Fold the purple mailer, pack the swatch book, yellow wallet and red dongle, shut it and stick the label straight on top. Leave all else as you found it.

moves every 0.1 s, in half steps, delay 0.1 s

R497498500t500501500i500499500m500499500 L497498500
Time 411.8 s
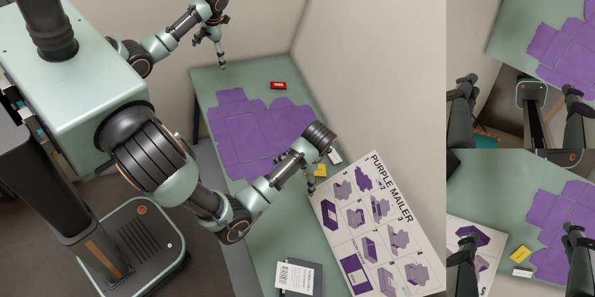C560 R578740364500600500434500575126t500425646i512574647m488574647e520702314 L507727479500600500566500425126t500575645i512426647m488426647e448693431

R500510528509498502500t500509500i500491500m500491500 L502508504502526497500
R503528574522494502500t500512500i500488500m500488500 L510524510505566491500
R503536605532490502500t500511500i500489500m500489500 L516534515508590486500
R499536617534490502500t500508499i500490499m500490499 L519534518511596486500
R496530620536492500500t500506500i500489500m500489500 L519532518516598487500
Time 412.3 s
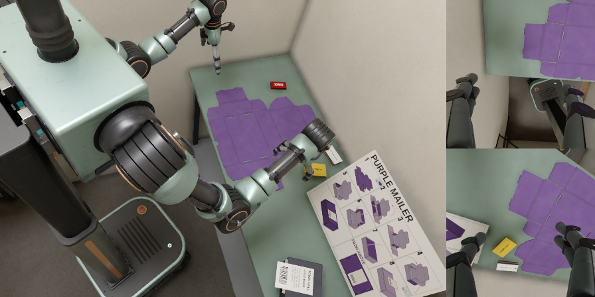C560 R579746381497599517430486570106t500438646i512561647m488561647e519703321 L510732481507600503523501403126t500575645i512426647m488426647e446695431

R493524617534494499500t500506500i500489500m500489500 L519530515518596487500
R488518621534494499500t500506500i500488500m500488500 L517530514520598488500
R484514620532494498500t500507500i500489500m500489500 L517526514523596490500
R481510617532496498500t500508500i500489500m500489500 L517524514526592490500
R476506619532498498500t500509500i500489500m500489500 L516526512530594491500
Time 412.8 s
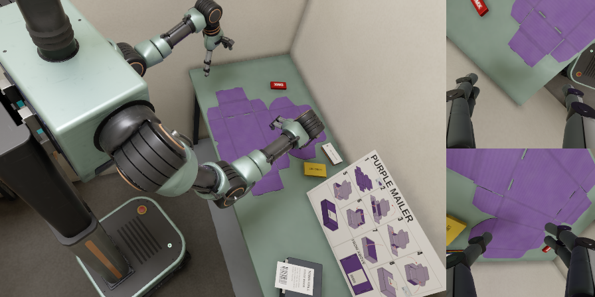C560 R578751411496591542427469560082t500446646i512545647m488545647e517701337 L516739485521598507447517417126t500575645i512426647m488426647e442697432

R473500614528498497500t500509500i500495500m500495500 L513524513532590492500
R469498613528498497500t500509500i500495500m500495500 L513524513533592493500
R472496583521500499500t500509500 L512522514538590494500
R487496536t500500499i500498500m500498500 L510522513541586494500
R496496505t500507499i500492499m500492499 L511520512544586496500
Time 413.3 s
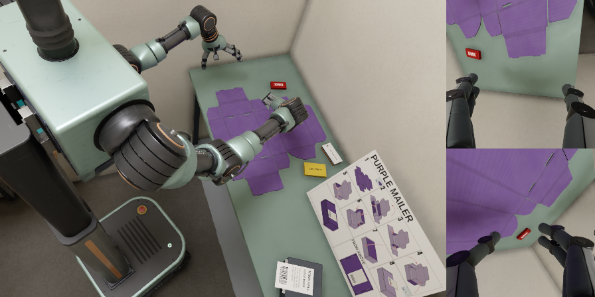C560 R571752442496577564425455549058t500460646i512535647m488535647e514697351 L521747490537592512407537501126t500575645i512426647m488426647e438700431

R499496494501500498500t500504500i500499500m500499500 L510518513545584498500
R498498496t500509499i500494499m500494499 L508516512547582499500
Rt500501500i500503500m500503500 L504516514551580500500
L504510511538558500500
L499504504518526499500
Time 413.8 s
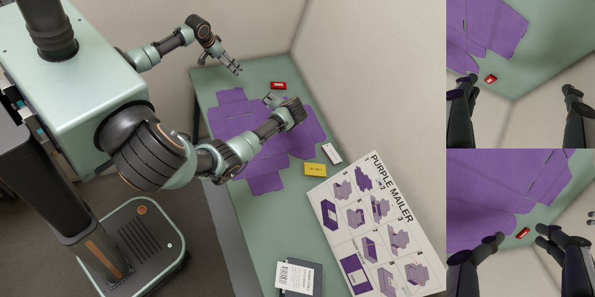C560 R571752442496577564425456549047t500466645i512531646m488531646e514697351 L524752493548586517434523571126t500575645i512426647m488426647e434702431

hold
hold
L500498497
hold
hold
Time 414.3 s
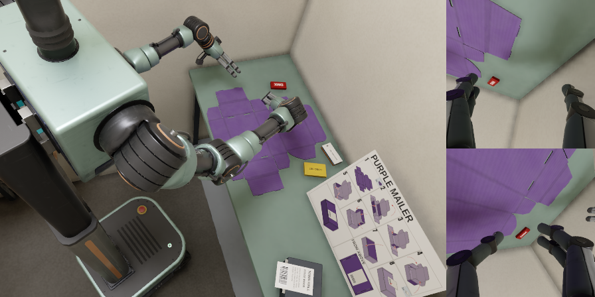C560 R571752442496577564425456549052t500465645i512534646m488534646e514697351 L524753494551584518442517580126t500575645i512426647m488426647e433702431

R498496496
hold
R497496498
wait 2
B500501499
B499504490
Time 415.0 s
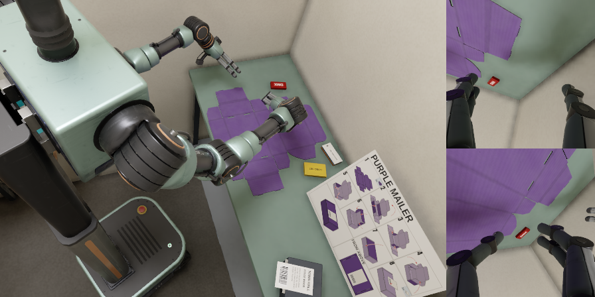C560 R571752441496577564425456549052t500465645i512534646m488534646e514698351 L524753494551584518442517580126t500575645i512426647m488426647e433702431

B498510476
B497516460
B497522446
B497526436
B497529431
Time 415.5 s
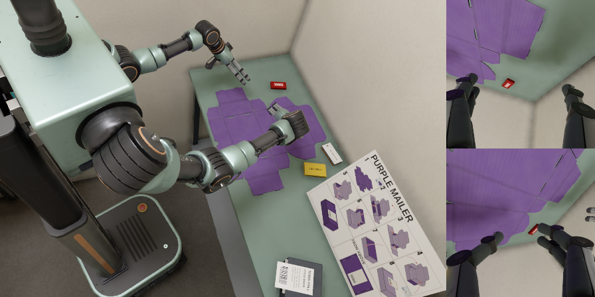C560 R576752426505577564432455559052t500465645i512534646m488534646e508698345 L537753484553584512453517587126t500575645i512426647m488426647e437702434

B496528432
B496527433
B497524441
B498520451
B498514465
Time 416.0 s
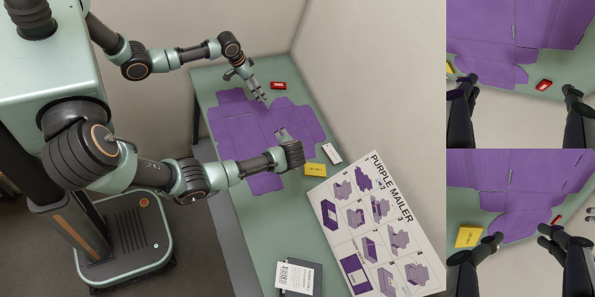C560 R579752399520577561448456573052t500465645i512534646m488534646e494698336 L555753465554584499475517595126t500575645i512426647m488426647e447702439

B499507482
hold
hold
hold
hold
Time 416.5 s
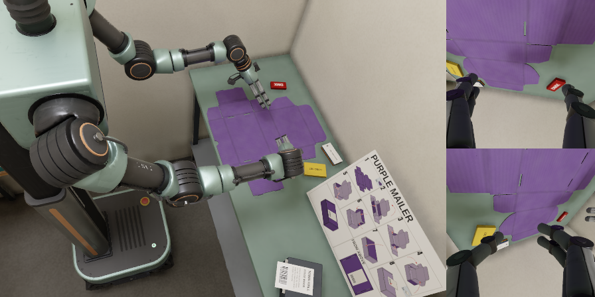C560 R580752393523577560452456576052t500464645i512534646m488534646e490698334 L558753460554584496480517596126t500575645i512426647m488426647e450702440

hold
hold
R497502500 L497504500
R498518499e504514501 L498518499e504516501
R498534499e504532501 L498534499e504534501
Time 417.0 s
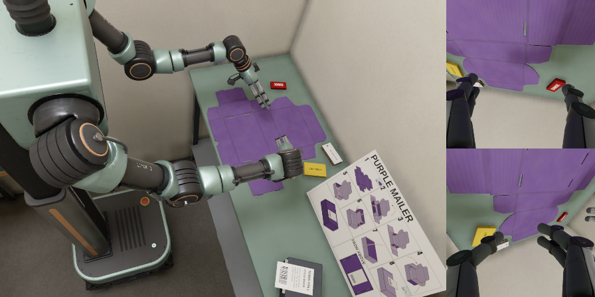C560 R579753393523577560452456576052t500464645i512534646m488534646e490698334 L558754460554584496480517596126t500575645i512426647m488426647e450702440

R498546499e504540501 L498544499e504542501
R498546499e504538501 L500546500e504540501
R498544499e504540501 L498544499e504540501
R497530500e503540500 L497528500e504540501
Re502528501 L496512499e504528501
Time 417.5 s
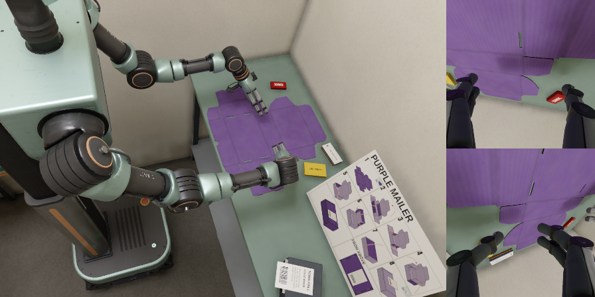C560 R580765393523577560452456576052t500464645i512534646m488534646e491708334 L558766460554584496480517596126t500575645i512426647m488426647e450713440

R497500500 L497500500
L498498499
hold
hold
R501524498501500498500 L503520500
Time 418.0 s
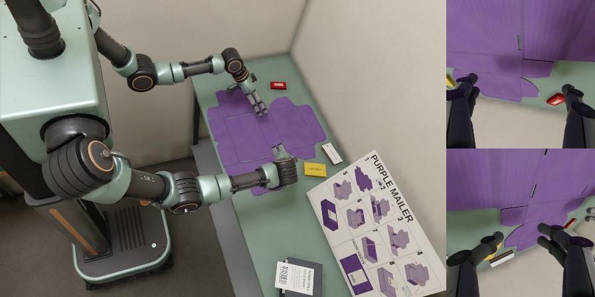C560 R579766393523577560452456576052t500464645i512534646m488534646e490712334 L558767460554584496480517596126t500575645i512426647m488426647e450717440

R504548498501502496500 L507540501
R501546498502502491500 L506544499500502500500
R497526500504500485500 L503534500
R490518500505500484500 L498526496
R490514500507500482500 L497522495500500497500
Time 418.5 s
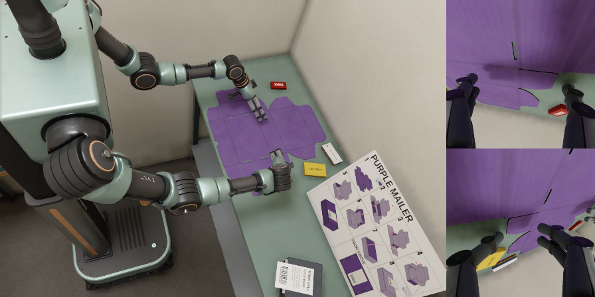C560 R580775393528574561450457575052t500464645i512534646m488534646e490712334 L560776460554584496481517597126t500575645i512426647m488426647e452715441

R490514500507500482500 L495514496
R493516499505500484500 L494512498
R494514501503500490500
Lt500498501
Rt500497501
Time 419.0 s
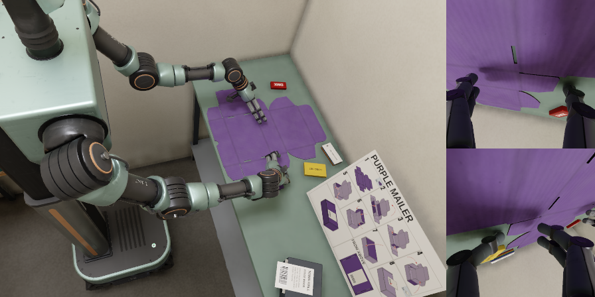C560 R579777393539566564443462573050t500467644i512534646m488534646e484716332 L560778460555583497481516597126t500576645i512426647m488426647e452715441

hold
R495508503499500504500t500496502
R491502508496500515500 L491506493t500497501
R487496510493500525500t500495502 L487504487
R483494512493500531500 L485502483
R480492509495500529500 L482500481
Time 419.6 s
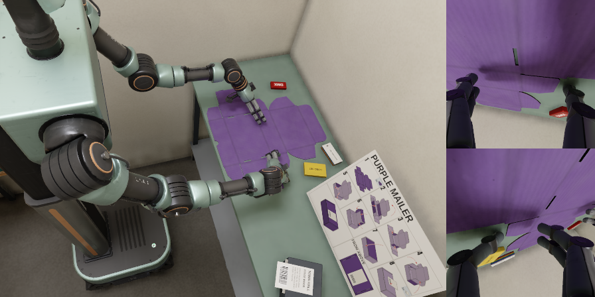C560 R579777394534571562447460575053t500464646i512534646m488534646e485715333 L559778459555583497481516597126t500577645i512426647m488426647e451716440

R462494503498498519500t500498500 L467500484t500496502
R444498496504496508500 L449500490
R437498493507496501500t500500499 L437500493
R437498493508496499500t500501499 L435502494
R438500494507496501500 L440502495t500499500
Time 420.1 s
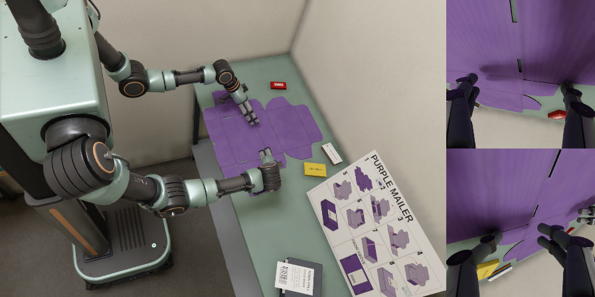C560 R568776395524575562451454574054t500462646i512534646m488534646e480718333 L550777456555584496481517597126t500574646i512426647m488426647e441721437

R441498494507494501500t500502500 L441504497
R440498495510494500500 L441504497
R441498494508496499500t500502500 L440504495t500499500
R441498494507496501500t500502500 L438504494t500499500
R443498495507496501500t500502500 L441504494t500499500
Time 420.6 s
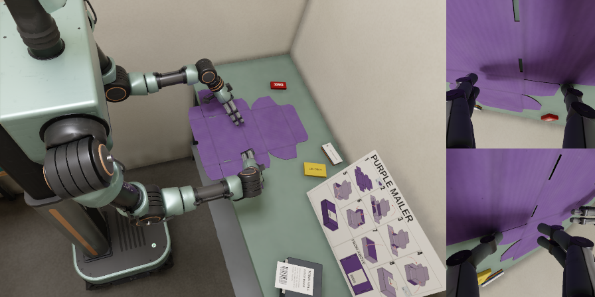C560 R552775393521570568448449568054t500463646i512534646m488534646e465725329 L535777456555583496481517597126t500574646i512426647m488426647e427726435

R466498498506498499500 L463504496t500500501
R489496501 L483500499t500500501
R512482504 L496484505498498503500
R523468506502498504500t500502499 L495468509t500499500
R531466512503496512500 L469468503502494501500
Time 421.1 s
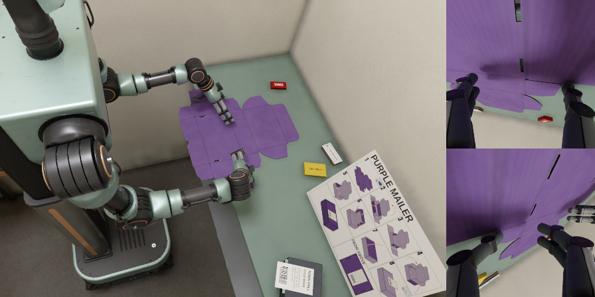C560 R546774393520567571446447565052t500465646i512534646m488534646e458726327 L527776456554584496481517597126t500575646i512426647m488426647e420727434

R538472520505494519500t500499500 L434484493505492504500t500501499
R540478527507492523500 L409496486506490505500
R540482530507490526500 L401500483508488503500
R542484531509490527500 L400504481509488505500
R540484530509490527500 L403506484508490506500
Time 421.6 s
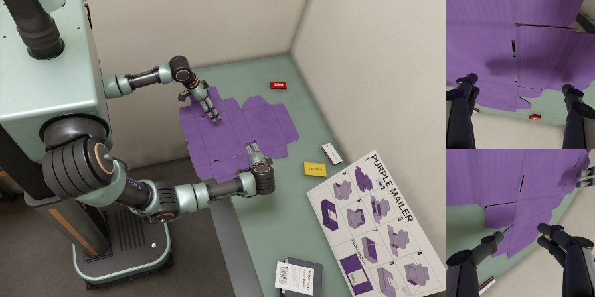C560 R556767399503566575453434559052t500465645i512534646m488534646e478720331 L510773454552586504473512595126t500575645i512426647m488426647e404728428

R526488518506494518500 L398506483508488506500
R508494506 L402504485508488506500
L433502488
L474500494
L497500500
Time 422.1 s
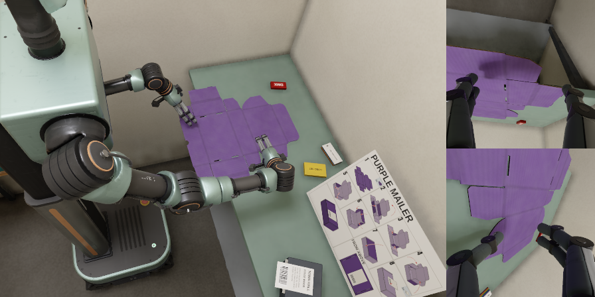C560 R561765403492562578460426554052t500464645i512534646m488534646e492711334 L487774451547587514464505593126t500575645i512426647m488426647e384722416

R502500501
L500500500
hold
hold
L495498496
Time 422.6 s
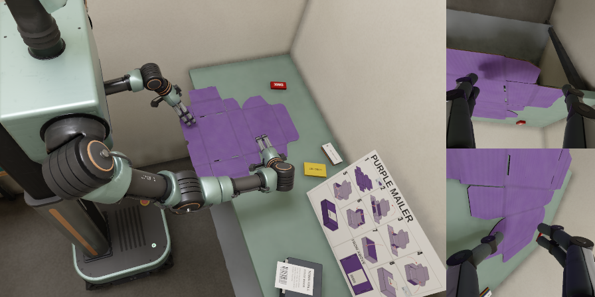C560 R561765403492562578460426554052t500464645i512534646m488534646e492711334 L486774451546588514464505593126t500575645i512426647m488426647e384722416

hold
L498498499
hold
hold
L500514500
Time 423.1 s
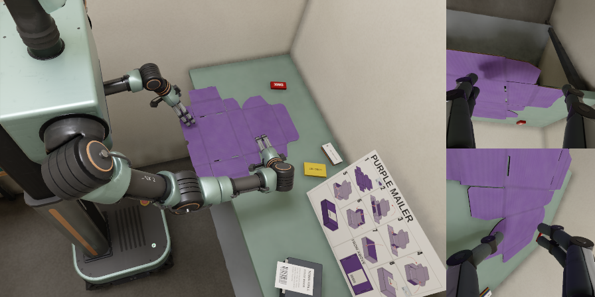C560 R561765403492562578460426554052t500464645i512534646m488534646e492711334 L486774450546588514464505593126t500575645i512426647m488426647e383722416

L501530498
L500536500
R500500500500502500500 L498532499
R506512505502512501500 L496530499
R513524510503524502500 L494526498
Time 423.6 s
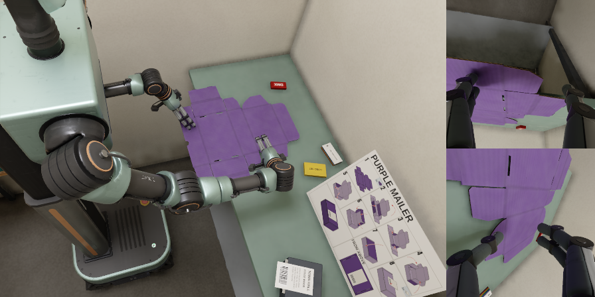C560 R561765403492562578460426554052t500464645i512534646m488534646e492711334 L486780450546587514464505593126t500575645i512426646m488426647e384722417

R516528512503528502500 L494516498
R516524515503528502500
R507516523502522501500
R495510532503512500500
R486502537
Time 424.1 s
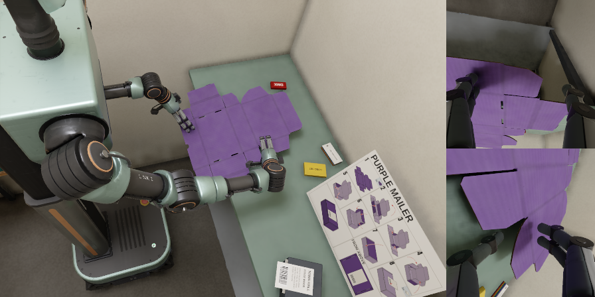C560 R565772407508560580475424560052t500464645i512534646m488534646e489713336 L486785450546587514464505593126t500575645i512426646m488426647e384722417

R483496540
R483494535500498497500
R482492529500496497500 Li500501500
R483490515501490496500
R483486502502486494500 Li500501501
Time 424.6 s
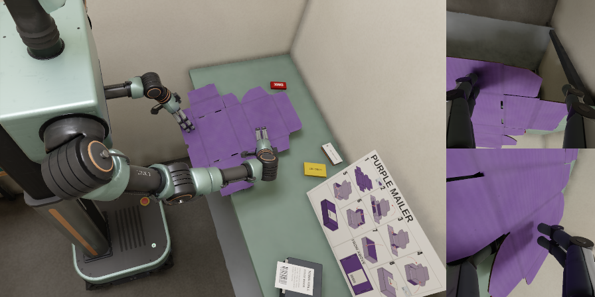C560 R562772417509559580474424559052t500464645i512534646m488534646e486713341 L486785450546587514464505593126t500575645i512425646m488426647e384722417

R484486495501484493500
R485488496499484494500 L500494500
R490492497 L502474501
L504454501501500498500
L515452504502500494500i500500499
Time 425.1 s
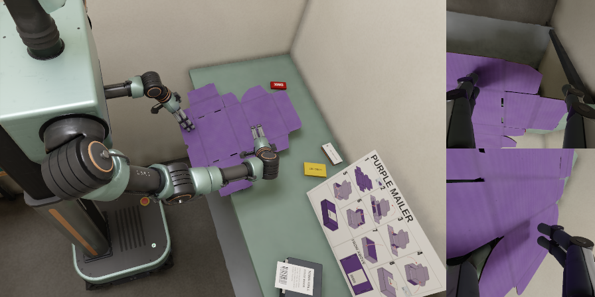C560 R558769417502559581463425555053t500464645i512534646m488534646e486713341 L486783450546587514464505593126t500575645i512426647m488426647e384722417

L529458508505500491500
L549472516507500482500
L568484521509500476500i500499500
L575496524511500473500
L572500522511500473500
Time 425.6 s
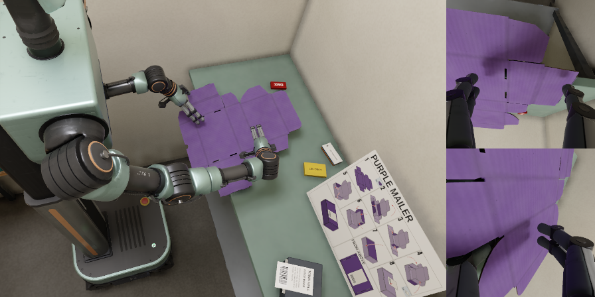C560 R558769417502559581463425555053t500464645i512534646m488534646e486713341 L497774454557580518464504593126t500575645i512426646m488426647e388724417

Rt500501500 L556508516507500478500
L540516511505500484500
L522524507504500488500
L509530505
L500538500
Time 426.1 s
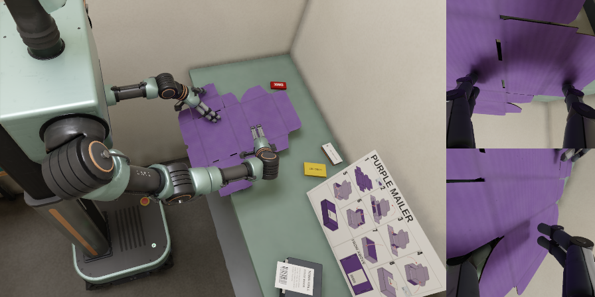C560 R558769417502559581463425555052t500465646i512534646m488534646e486713341 L511777458570568523465504594126t500575645i512425646m488426647e395726420

R498496499501498498500 L494546498
R495494496502490491500 L492542497502498504500i500503501
R489490494504484483500
R486486492505480478500 Li500504502
R482486491502478478500 Lt500499501i500505502
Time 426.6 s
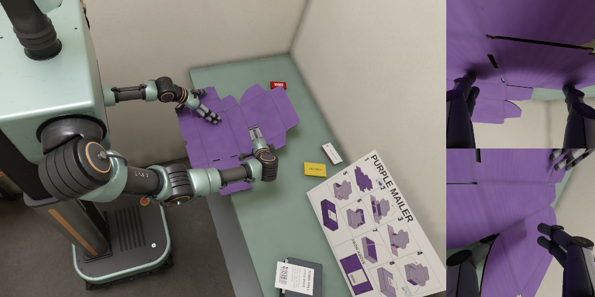C560 R556768416501557582455427551054t500463646i512534646m488534646e485713340 L512779458573564523466505594126t500576645i512424646m488426647e395726422

R483486492502478478500t500503499 Lt500498501
R481488492503478480500t500504499
R479488491505478478500 Li500506502
R477488490505478478500
R473488489505478481500t500504500 Li500507503
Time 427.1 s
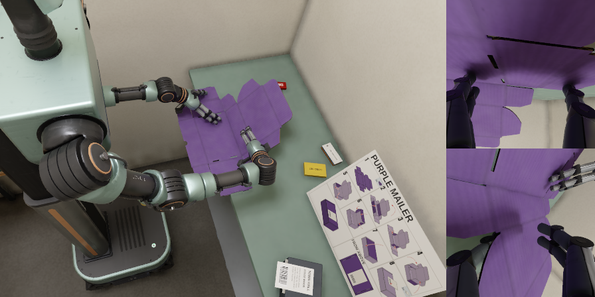C560 R551765413495554584432436537053t500464645i512534646m488534646e481717337 L512779458573565523466505594126t500576645i512424645m488426647e395726422

R470486486505478481500 Lt500497501
R466488485506482479500
R463492486507486478500 Li500508503
R456498485510492477500 Li500508504
R450504483513498477500 Lt500496502i500509504
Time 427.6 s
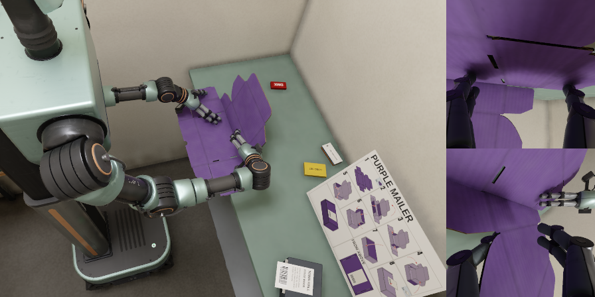C560 R543762410490550586417448521053t500464646i512534646m488534646e474721334 L512779458573565523466505594126t500576645i512424645m488426647e395726422

R445512482515500478500
R447518483513502480500 Li500510504
R454522484512506484500 Lt500496502
R463524489509510489500 Lt500495502
R479516494504508495500 Li500511504
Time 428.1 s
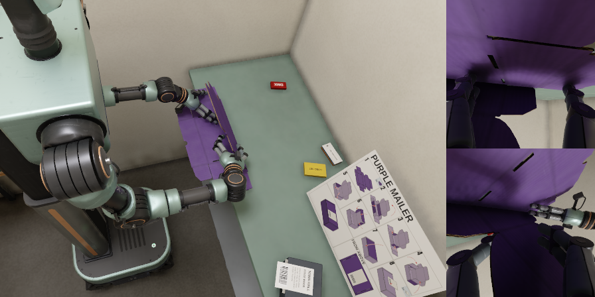C560 R529764405500540592407466515052t500464646i512534646m488534646e455727327 L512779458573564523466505594126t500576645i512424646m488426647e395726422

hold
R502504501500502503500
R504504501 Lt500495502i500512504
R509502502498500503500
R518498507495498506500 Lt500494502i500513504
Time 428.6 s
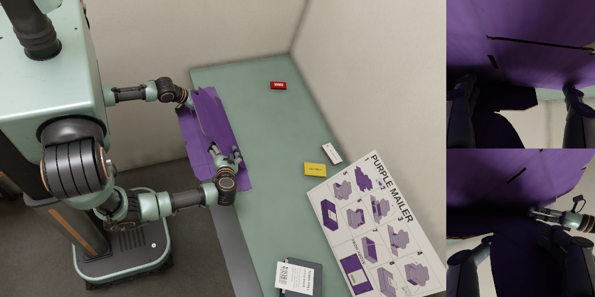C560 R526765404504538592407467517052t500465646i512534646m488534646e451727326 L512779458573564523466505594126t500576645i512424646m488426647e395726422

R548486513488496518500
R578478514482494529500
R594484504480496535500t500499500 Li500514504
R594494485481504536500
R585496458486516530500t500498500 Lt500493503i500515505
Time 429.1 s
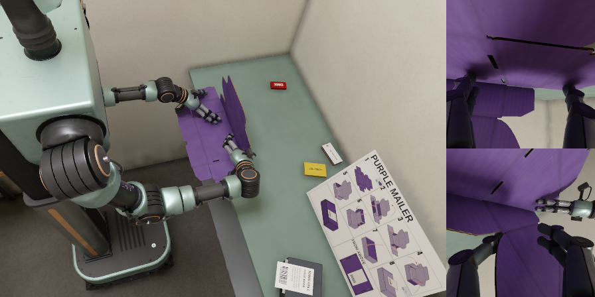C560 R538762406494546589412455518050t500467645i512534646m488534646e470723330 L512779458573564523466505594126t500576645i512424646m488426647e396726422

R573492443491524521500
R544494461494518511500t500498500 Li500516505
R516498487 L491536498t500492503
Li500516505
Lt500491503i500516506
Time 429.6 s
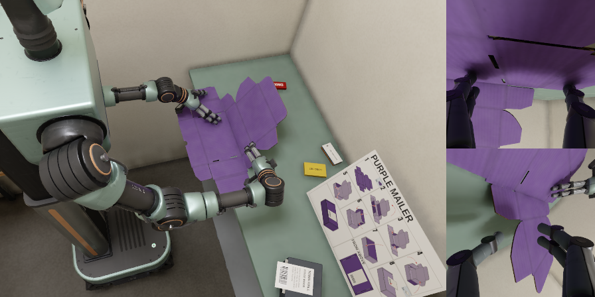C560 R555761395495553585426441533052t500465645i512534646m488534646e483718325 L512779458573564523466505594126t500577645i512425646m488426647e396726422

Li500517506
R502502504 Lt500491503
R503502505
R505504507 Lt500491503i500518506
R507506508
Lt500490504i500519506
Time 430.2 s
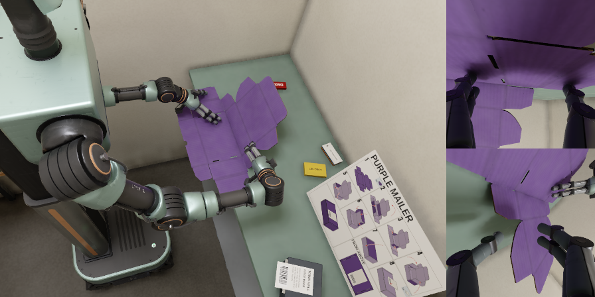C560 R555761396495553585426441533052t500465645i512534646m488534646e483718326 L512779458573564523466505594126t500576645i512424646m488426647e396726422

R503502502
hold
Lt500489504i500520506
R483502492503510510500 L494536498496498515500
R448500472507530526500 L494536498492498529500
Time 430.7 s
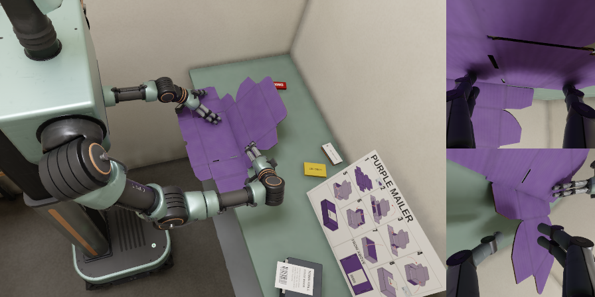C560 R555762396496553585427441533052t500465645i512534646m488534646e483718326 L512779458573565523466505594126t500576645i512424646m488426647e396726422

R422498456511542537500 L496536499488498541500i500521506
R413496451513546541500 L494538498487498546500t500488504
R412496453513548541500 L494538498487496548500
R417494457513546541500 L491540498488496547500i500521506
R415496455513546541500 L491542498488498547500i500522506
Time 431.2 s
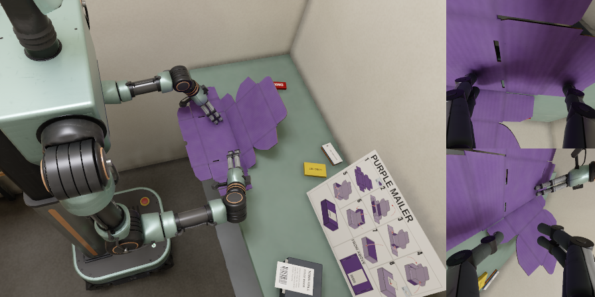C560 R534761384513546588467418547052t500465645i512534646m488534646e455727312 L513779459549586515464503593126t500576645i512425646m488426647e407728426

R412498456513544541500 L490544497488498547500t500488504
R414506467513538536500 L488544496489498545500t500487504
R413518481510530529500 L487544497489498545500
R409534505508520519500 L485544496493498538500i500522506
R403550522505508509500 L481544495497498523500i500523507
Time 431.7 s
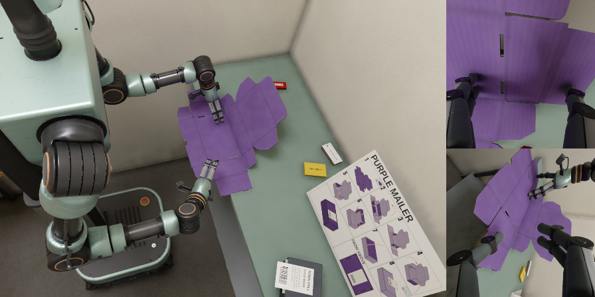C560 R511763375530543585512410542052t500465645i512534646m488534646e423723300 L514780459517598505463501593126t500576645i512425646m488426647e427726433

R415562540507496501500 Lt500486505
R434572547511488499500
R468568553512484497500
R508550555514484496500 Lt500486505i500524507
R533526552507486498500
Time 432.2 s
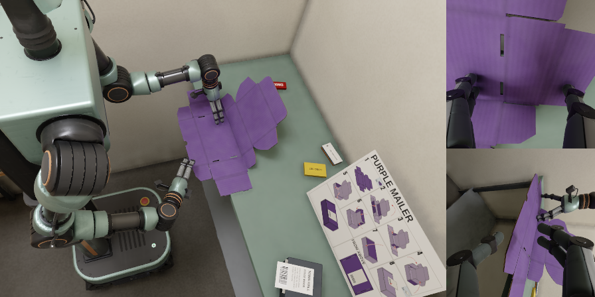C560 R494779386525535590509406534052t500465645i512534646m488534646e411720312 L514780459513599504463501593126t500576645i512425646m488426647e431725434

R536500541499488502500
R525472530492486501500 Li500525507
R513450516486482502500
R513440510486480502500 Lt500485505
R524436512489476501500
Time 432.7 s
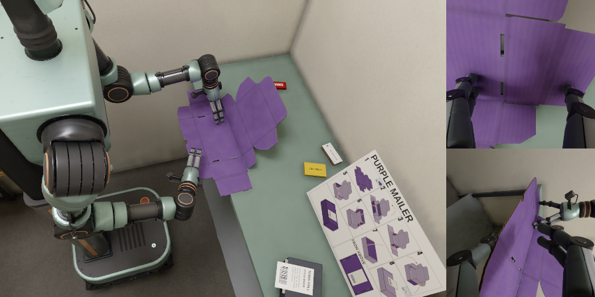C560 R500774394511539591505408539055t500462646i512534646m488534646e422724319 L514780459513599504463501593126t500576645i512425646m488426647e431725434

R540442517489472501500t500504500 Li500526507
R553454520487470500500t500507500
R563470524488470498500t500508499 L479544494501500508500
R567486528487470497500t500509499
R562500529485476496500t500510499
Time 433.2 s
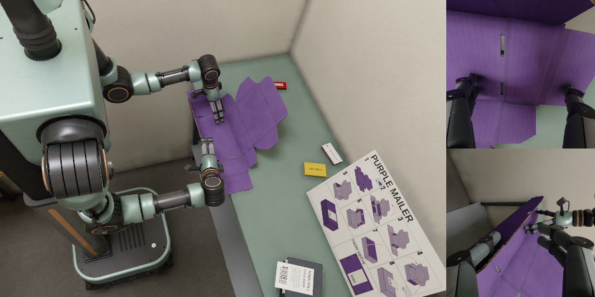C560 R510764398488549586494413548057t500460646i512534646m488534646e439727324 L514780459513599504462501593126t500576645i512425646m488426647e431725434

R551510526487482494500t500509499 Lt500484505i500527506
R535512517491488495500
R518508509
R503502500501500498500t500499500
R489496491506506499500t500497501 Li500528507
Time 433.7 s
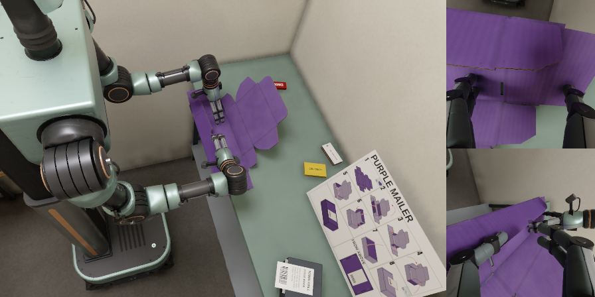C560 R518765402479556580487417554046t500471644i512534646m488534646e456726331 L514780459513599504462501593126t500576645i512425646m488426647e431725434

R473494476507518501500t500495501
R456494462509530502500t500494501
R451498456507540501500t500493501 Li500529507
R455506457503546500500t500494501
R470508471498538499500
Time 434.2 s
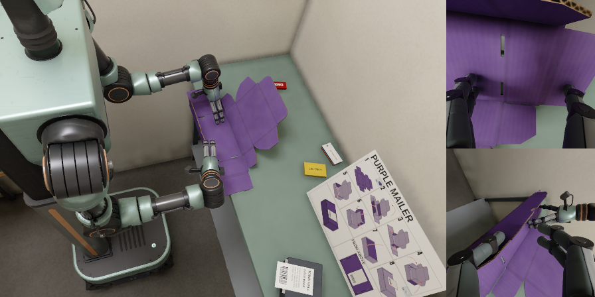C560 R511763394495551586498414551051t500466645i512534646m488534646e438727322 L514780459513599504462501593126t500576645i512425646m488426647e432725434

R486506489497520500500t500499500 Li500529508
R500502500t500501500 Li500530508
hold
hold
hold
